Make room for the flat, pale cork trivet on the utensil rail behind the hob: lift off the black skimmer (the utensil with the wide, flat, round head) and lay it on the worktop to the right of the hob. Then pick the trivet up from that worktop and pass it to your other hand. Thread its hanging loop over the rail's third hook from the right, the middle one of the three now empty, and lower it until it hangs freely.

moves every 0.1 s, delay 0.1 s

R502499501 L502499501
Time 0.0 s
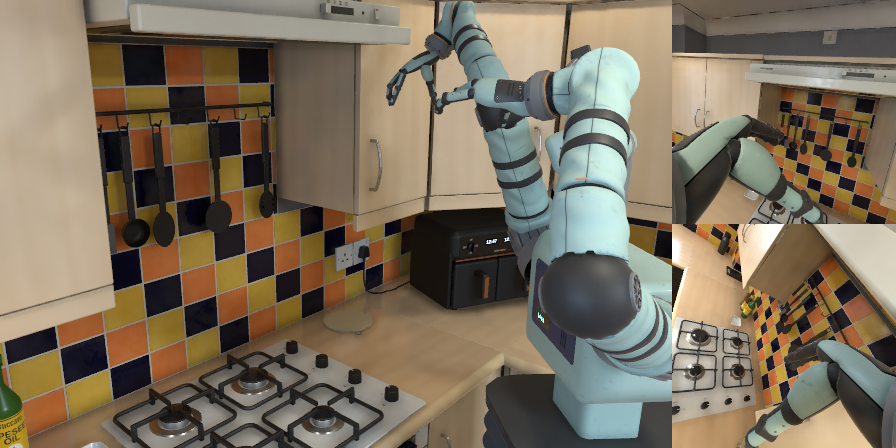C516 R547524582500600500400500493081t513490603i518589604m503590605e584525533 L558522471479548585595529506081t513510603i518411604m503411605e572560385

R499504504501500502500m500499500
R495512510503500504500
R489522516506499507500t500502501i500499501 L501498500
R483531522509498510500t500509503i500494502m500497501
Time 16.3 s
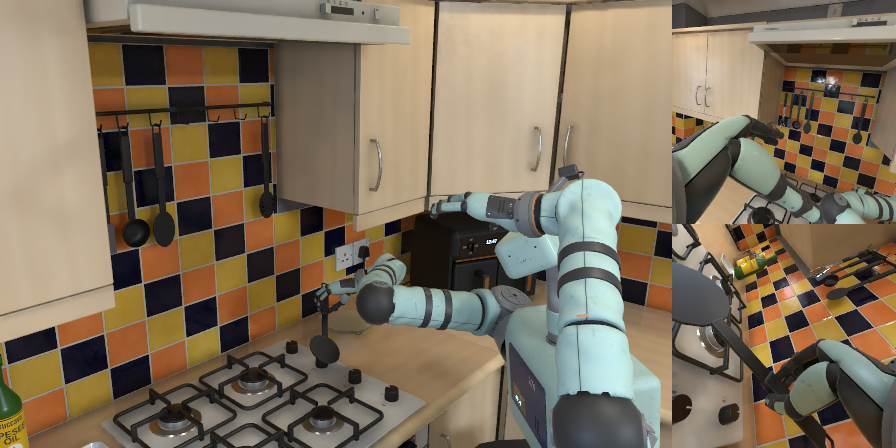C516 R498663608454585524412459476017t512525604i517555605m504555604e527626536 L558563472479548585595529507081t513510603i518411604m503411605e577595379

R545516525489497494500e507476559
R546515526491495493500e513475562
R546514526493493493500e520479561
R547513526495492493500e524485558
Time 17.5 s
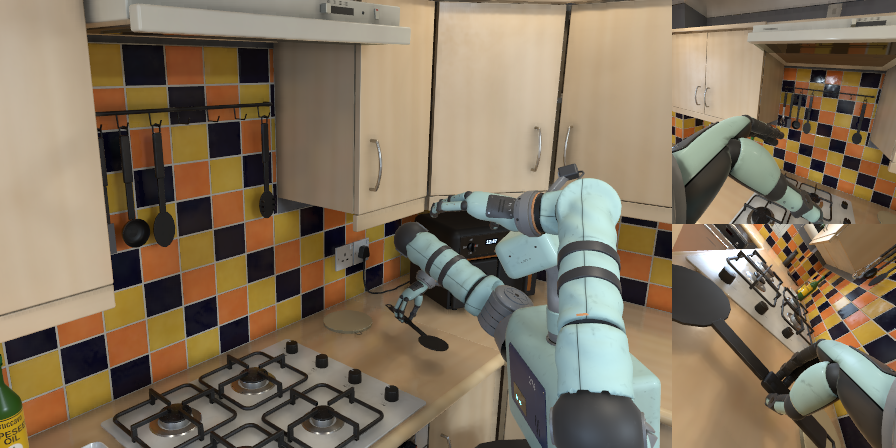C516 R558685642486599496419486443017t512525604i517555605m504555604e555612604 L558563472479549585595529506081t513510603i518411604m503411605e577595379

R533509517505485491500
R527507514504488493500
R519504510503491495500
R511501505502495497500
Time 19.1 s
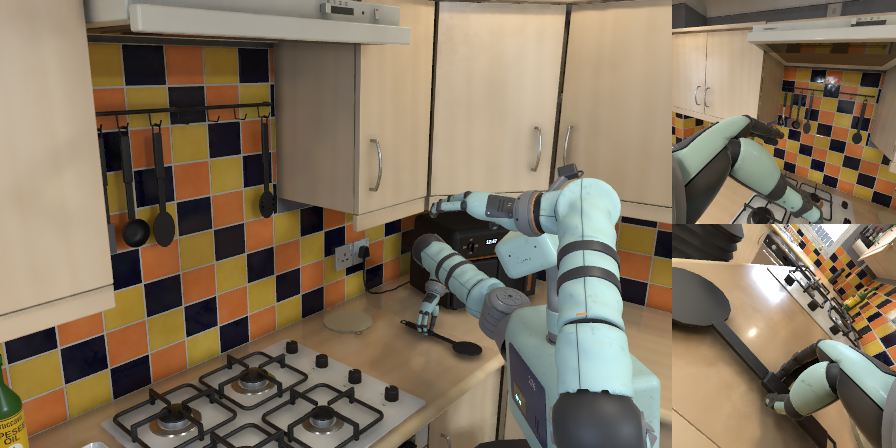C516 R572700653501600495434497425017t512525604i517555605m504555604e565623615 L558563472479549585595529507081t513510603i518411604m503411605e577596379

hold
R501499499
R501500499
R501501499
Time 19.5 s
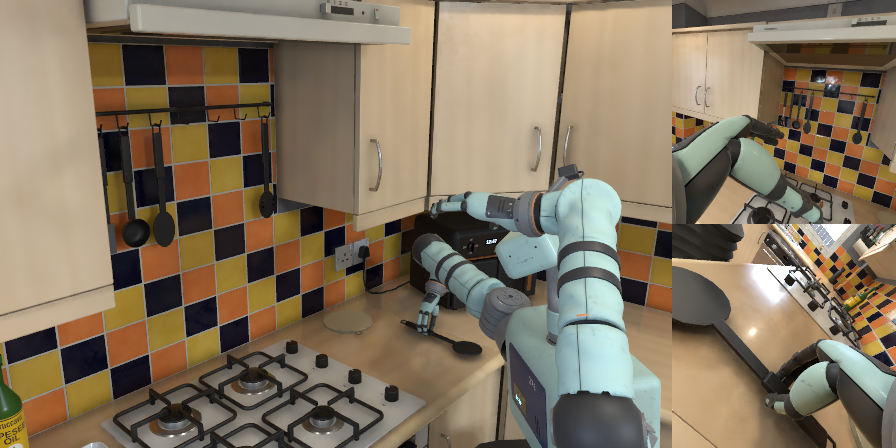C516 R572700653501600496434497425017t512525604i517555605m504555604e565623615 L558563472479549585595529507081t513510603i518411604m503411605e577595379

R501502499
R501503499
R501503499
R501503499
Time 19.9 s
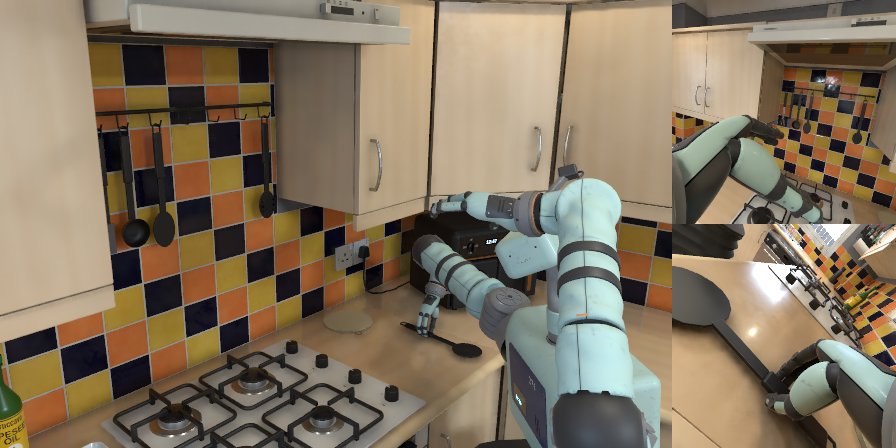C516 R572702653501600496434497425017t512525604i517555605m504555604e565624615 L558563472479549585595529507081t513510603i518411604m503411605e577595379

R501498499
Rt504513496
hold
hold
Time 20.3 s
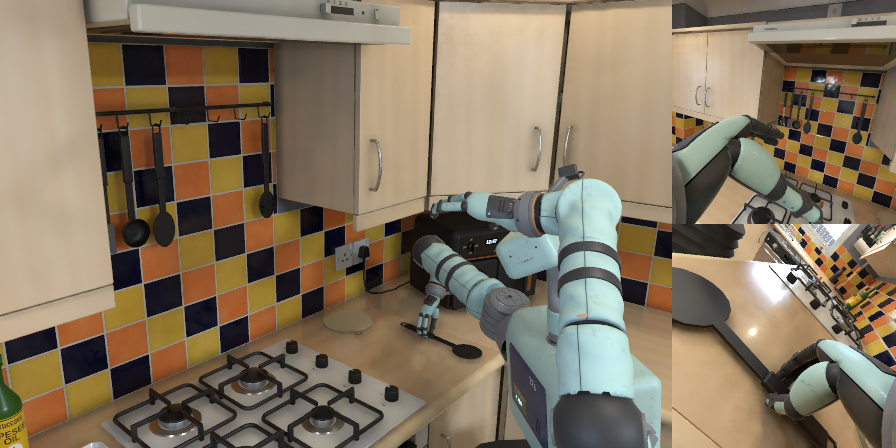C516 R572702653501600496434497425017t513525604i517555605m504555604e565624615 L558563472479549585595529507081t513510603i518411604m503411605e577595379

hold
hold
Rt501511497i500492498m500499500
Rt500504499i500497499
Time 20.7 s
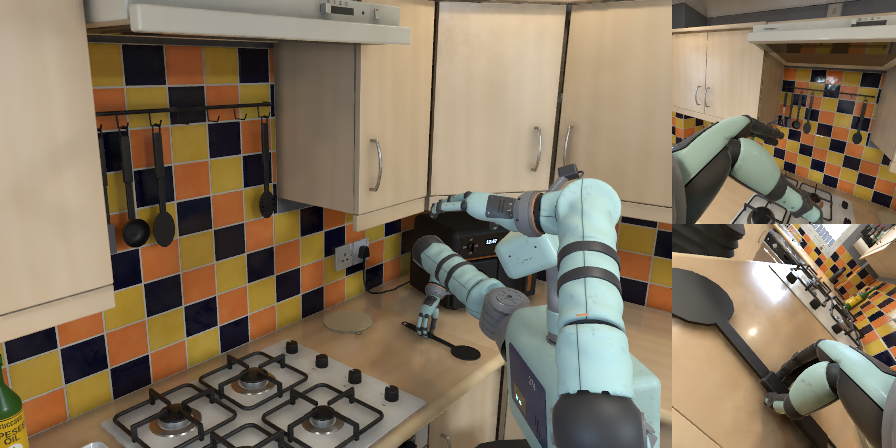C516 R572702653501600496434497425017t514525604i517555605m504555604e565624615 L558563472479549585595529507081t513510603i518411604m503411605e577595379

Rt500499500i500501500m500501500
Ri500501500m500501500
Rt500498500i500501500m500502500
Rt500498500i500502500m500503500
Rt500494500i500505500m500505500
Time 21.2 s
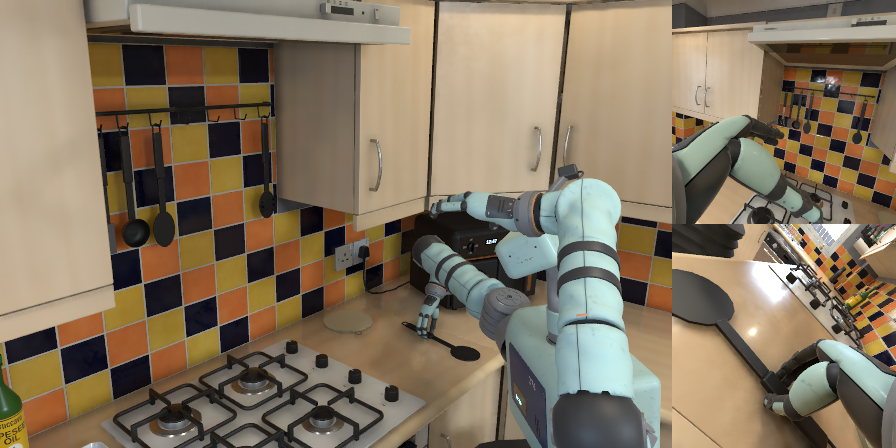C516 R572702653501600496434497425021t514523604i517558606m504557605e565624615 L558563472479549585595529507081t513510603i518411604m503411605e577595379

Rt499491500i500505499m500505500
Rt499491500i501504500m500504501
Rt499492500
Rm500502500
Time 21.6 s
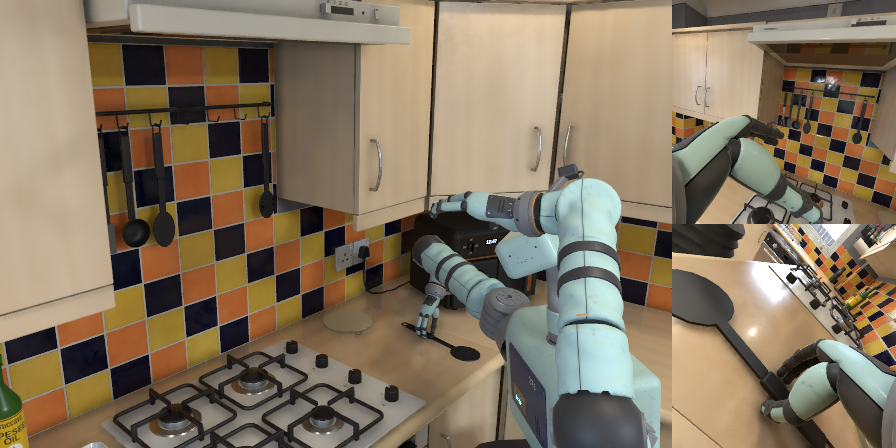C516 R572702653501600496434497425035t513515604i517563605m504562605e565624615 L558563472479549585595529507081t513510603i518411604m503411605e577595379

Rm500501500
R501497499t499498500i500501500m500502500
R501493499m500501500
R500488500t500499500i500503500m500503500
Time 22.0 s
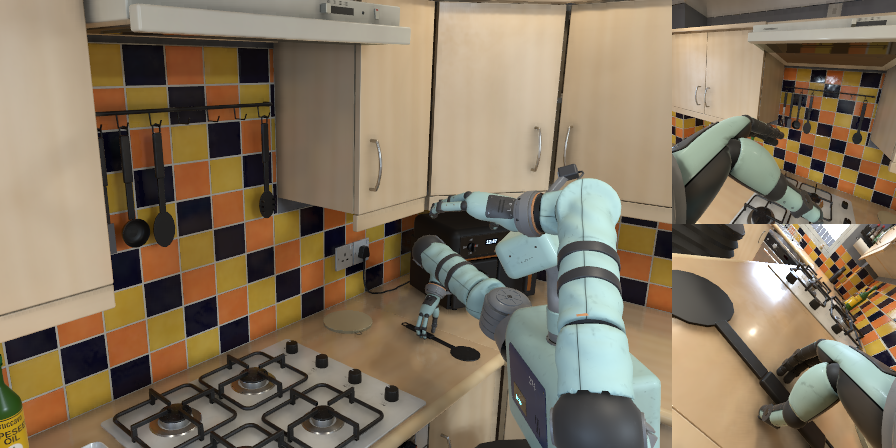C516 R572701653501600496434497425040t512511604i518564606m504564605e565624615 L558563472479549585595529507081t513510603i518411604m503411605e577595379

R497483502501501501500t500501500
R492481505502503502500t501500500i500503500m500503500
R483485512505506504500t501498500i500503500m500504500
R474492518507508505500t500499500m500502500
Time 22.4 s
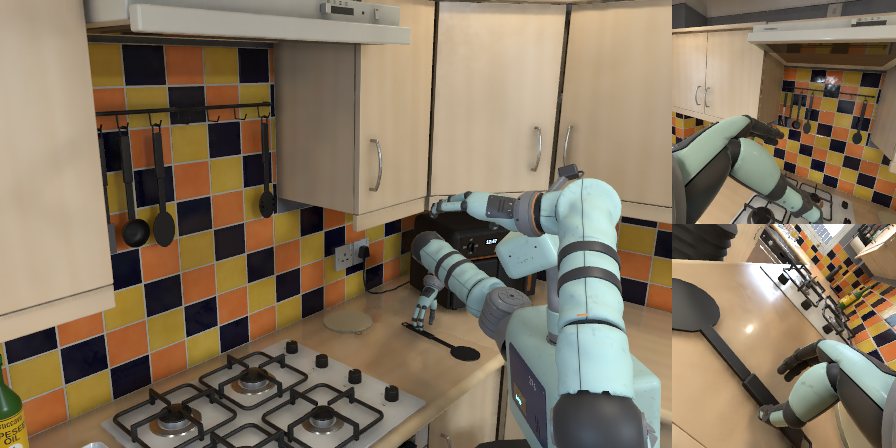C516 R567694656498600500431498428044t513511604i518567606m504567605e564621613 L558563472479549585595529507081t513510603i518411604m503411605e577595379

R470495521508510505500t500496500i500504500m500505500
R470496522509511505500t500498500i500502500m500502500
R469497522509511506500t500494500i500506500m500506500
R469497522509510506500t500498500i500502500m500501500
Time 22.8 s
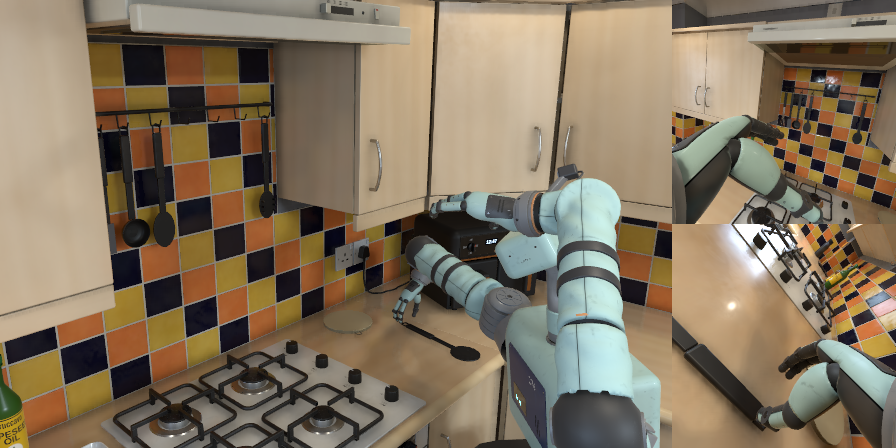C516 R553693666491599512421500439051t513508604i518571606m504571605e559625612 L558563472479549585595529507081t513510603i518411604m503411605e577595379

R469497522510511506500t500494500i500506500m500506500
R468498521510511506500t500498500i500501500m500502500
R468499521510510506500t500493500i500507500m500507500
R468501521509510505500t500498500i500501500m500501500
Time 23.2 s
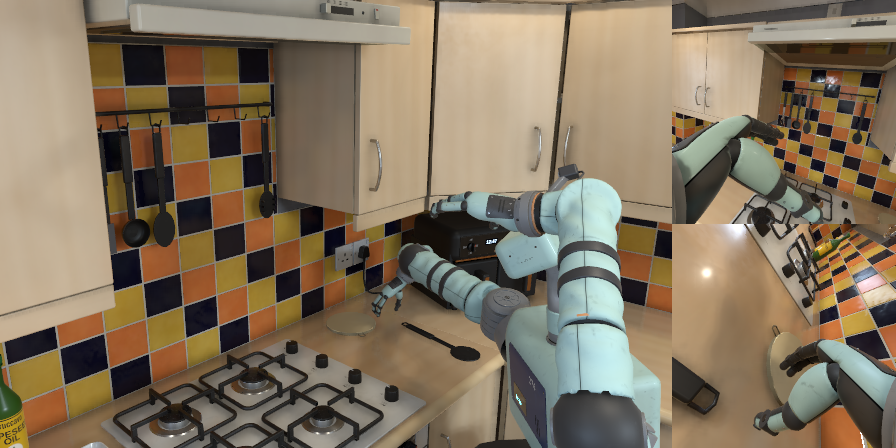C516 R540693675487596525413501451059t513504604i518575606m504575605e556629610 L558563472479549585595529507081t513510603i518411604m503411605e577595379

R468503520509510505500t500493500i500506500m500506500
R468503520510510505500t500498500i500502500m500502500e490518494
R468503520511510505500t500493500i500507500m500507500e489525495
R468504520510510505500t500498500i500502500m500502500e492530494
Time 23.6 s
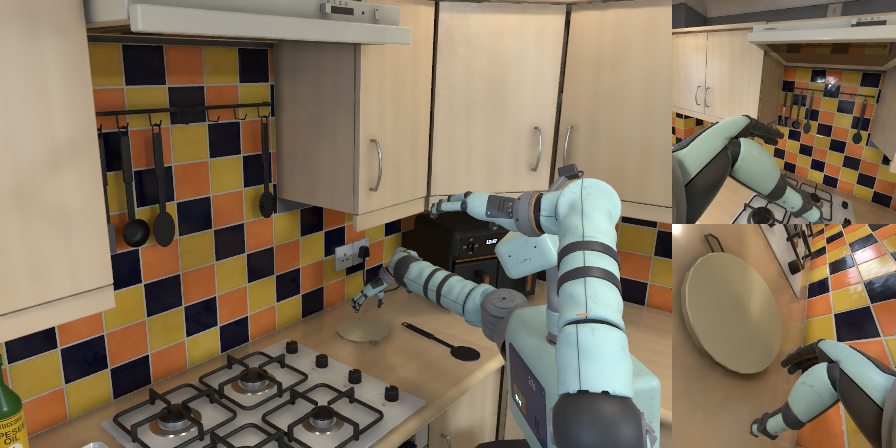C516 R525694684485591539407500464069t513498604i518580606m504580605e552636608 L558563472479549585595529507081t513510603i518411604m503411605e577595379

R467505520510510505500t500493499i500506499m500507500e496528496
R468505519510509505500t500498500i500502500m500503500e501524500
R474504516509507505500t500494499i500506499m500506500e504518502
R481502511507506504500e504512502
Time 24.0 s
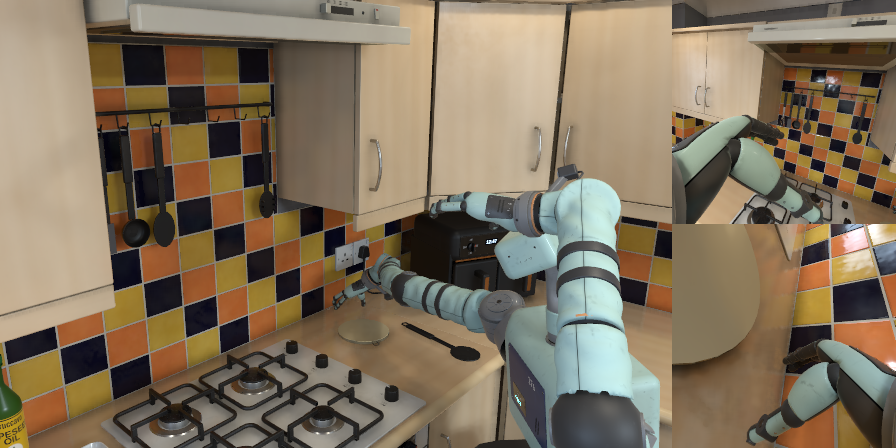C516 R510697693486584553403498477081t512492604i518586605m504586605e551647608 L558563472479549585595529507081t513510603i518411604m503411605e577595379

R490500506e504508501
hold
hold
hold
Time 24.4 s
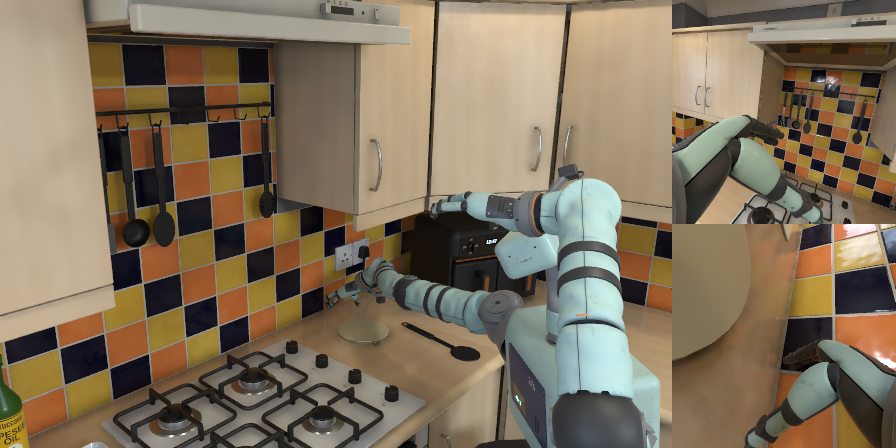C516 R506697696486581557402496481081t512489603i518588605m504589605e553651609 L558563472479549585595529507081t513510603i518411604m503411605e577596379

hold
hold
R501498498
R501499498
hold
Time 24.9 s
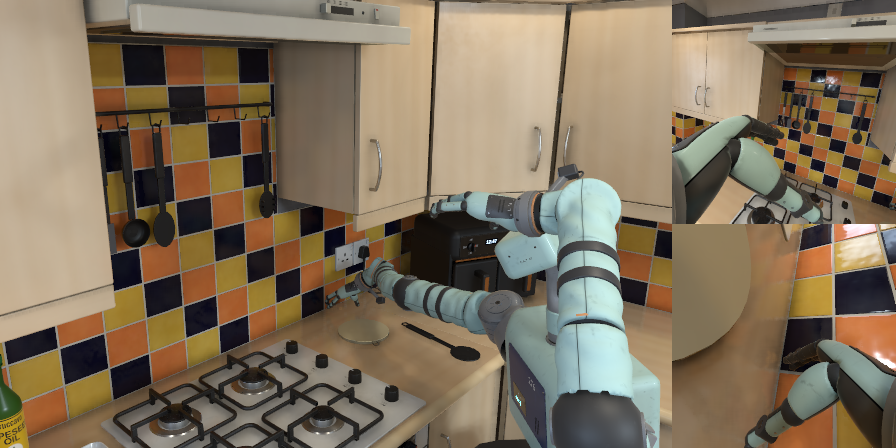C516 R506698696486581557402496481081t512489603i518588605m504589605e553651608 L558563472479549585595529507081t513510603i518411604m503411605e577595379

R501498499
hold
hold
R501498494500496500500 L500502501501500497500
R501499489500492500500 L497507504501501493500t500499500
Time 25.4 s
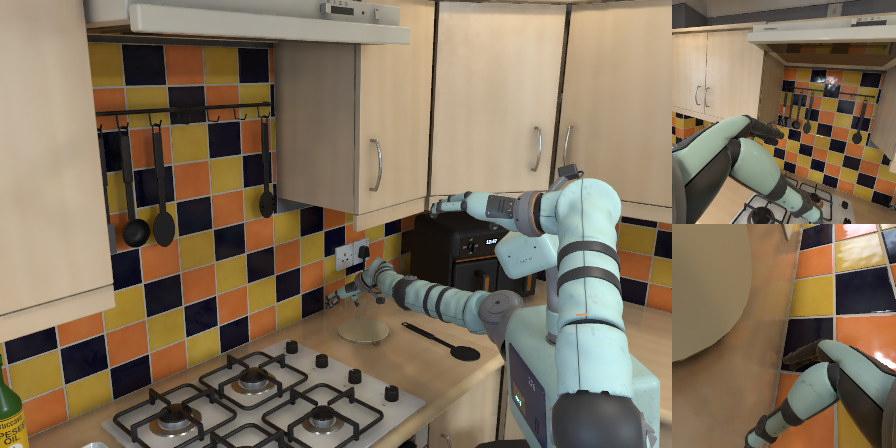C516 R506698695485581557402496480081t512489603i518588605m504589605e553651608 L558563472480549585596528507081t513510603i518411604m503411605e577595379

R501500485500487500500 L494511507501502489500i500501500m500501500
R501501481500483500500 L493514510502502486500t500501500i500501500m500501500
R501502480500482500500 L493515511502502485500t500499500m500502500
R500502480499482500500 L493516511502502485500i500501501
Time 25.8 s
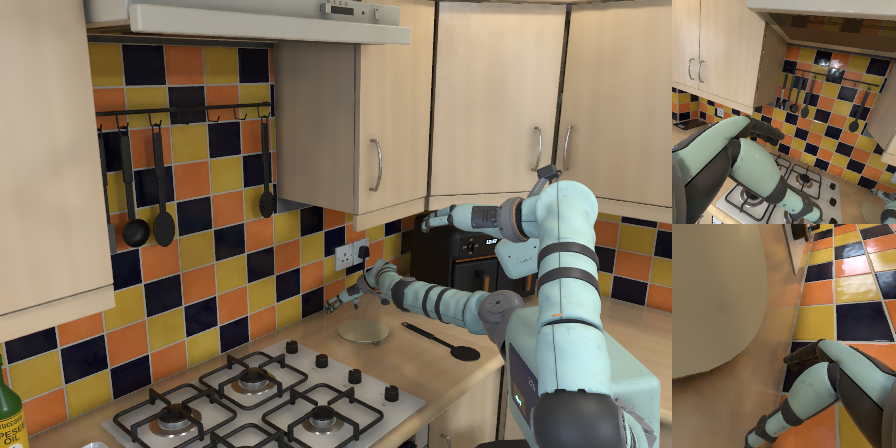C516 R506699687472581552410496456081t512489603i518588605m504589605e551652607 L554570477493549587600508504081t513510603i518412604m503411605e571597382

R501502479499482499500 L493517511502502485500t500498501
R502501479499481499500 L494518512501502485500i500502501m500502500
R502501479499483500500 L495520512501501485500
R504502479499486500500 L496521514501501485500t500498500i500502500m500502500
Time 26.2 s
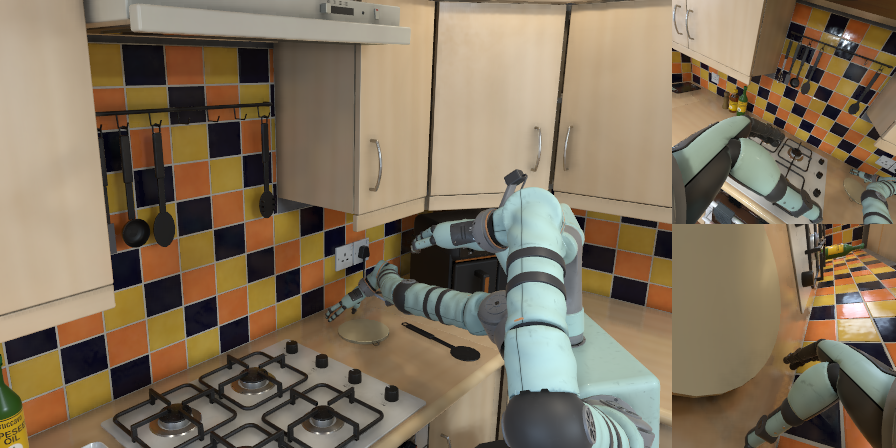C516 R505700680461581543423497436081t512489603i518588605m504589605e552653608 L552577482505547588599487502081t513508604i518413605m503413605e566599385

R507501481499491500500 L497523515500502485500
R509500483499496499500 L498525515500501485500t500498500i500501500m500502500
R509499485 L500527516500501485500i500501500
R510498485498500498500 L501529517499501484500t500498500i500502500m500503500
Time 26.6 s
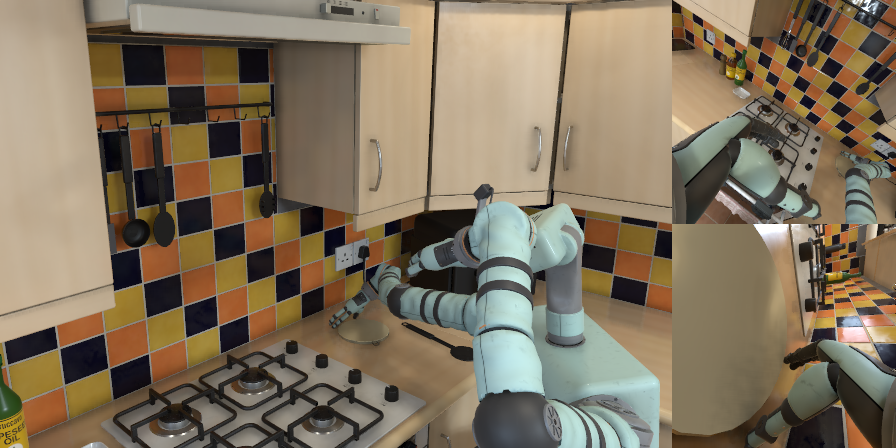C516 R508701672457582538430496428081t512489603i518588605m504589605e549655604 L550588489517543589593464500078t513506604i518415605m503415605e559602389

R512498483497500497500 L503532518499500484500t500494501i500503500m500501500
R514499480496500496500 L504533520499500485500t500497500m500502500
R518498474495501495500 L505535520498500485500t500495501i500502500
R522498467494501494500 L506536520498499486500t500492501i500505501m500504500
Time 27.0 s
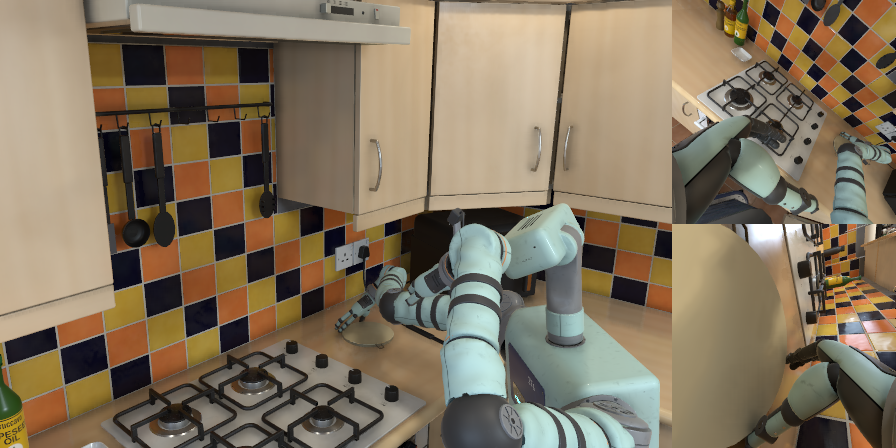C516 R515701663462586534429496429081t512489603i518588605m504589605e541656595 L551605500528538588580440500071t513502605i518419605m503417605e549609396

R524498464493501494500 L507538520498499486500t500499500i500501500m500501500
R525498463493501493500e485485482 L508538520498499487500t500495500i500504500m500502500
R525498463493500493500 L509537520498498488500t500502499i500500499m500502500
R525498464492500493500 L510537519498498488500t500497500i500502500m500503500
